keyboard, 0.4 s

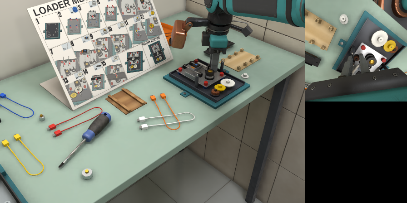R 192 565 930, 0 100 0, -5 0 -100, 20. Base. Camera 1460, 0 61 80, 100 0 0

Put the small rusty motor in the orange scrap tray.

> r7 x20
